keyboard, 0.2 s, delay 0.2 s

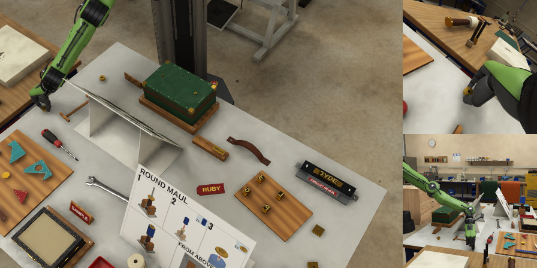R -662 1309 1079, -1 100 -7, -91 2 42, 10, tips 15 29 124, 15 65 125, 6 43 74, -10 40 66. Base. Camera 2150, -1 81 58, 100 1 0

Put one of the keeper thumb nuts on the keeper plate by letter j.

> a13 r30 s2 i1 e1 j2 x10 index 0 -1 0 middle 0 0 -3 ring 0 0 -3
